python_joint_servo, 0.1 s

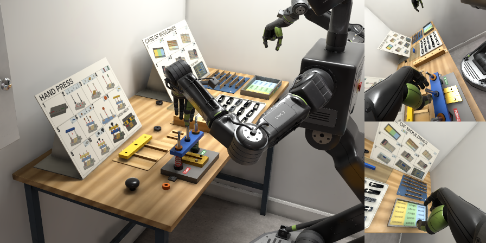R joints 117 98 -85 129 79 -93 48, 343 -419 232, 0 1 -100, 94 -34 0, 27, tips 15 18 125, 15 75 126, 7 44 74, -10 40 66, -21 39 60. L joints 48 72 -27 105 111 -90 -44, 396 322 168, 0 1 -100, -26 96 1, 21, tips 15 -28 124, 21 -65 125, 4 -65 125, -12 -65 121, -27 -67 109. Torso joints 342. Base. Camera -184 1580 828, 39 -81 -43, -90 -44 2
right.servo_j([2.038, 1.707, -1.476, 2.259, 1.383, -1.624, 0.845])
right.gripper.move(0.027)
right.move_thumb(0.015, 0.018, 0.125)
right.move_index(0.015, 0.075, 0.126)
right.move_middle(0.007, 0.044, 0.074)
right.move_ring(-0.010, 0.040, 0.066)
right.move_little(-0.021, 0.039, 0.060)
left.servo_j([0.846, 1.252, -0.466, 1.826, 1.933, -1.567, -0.770])
left.gripper.move(0.021)
left.move_thumb(0.015, -0.028, 0.124)
left.move_index(0.021, -0.065, 0.125)
left.move_middle(0.004, -0.065, 0.125)
left.move_ring(-0.012, -0.065, 0.121)
left.move_little(-0.027, -0.067, 0.109)
torso.move(0.342)
base.move(0.000, 0.000, 0.000)

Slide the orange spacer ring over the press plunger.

right.move_thumb(0.016, 0.018, 0.125)
right.move_index(0.015, 0.076, 0.126)
right.move_middle(0.006, 0.044, 0.074)
right.move_ring(-0.010, 0.040, 0.065)
right.move_little(-0.021, 0.039, 0.059)
left.servo_j([0.904, 1.232, -0.462, 1.811, 1.939, -1.618, -0.738])
left.gripper.move(0.022)
left.move_ring(-0.012, -0.065, 0.122)
left.move_little(-0.028, -0.067, 0.109)
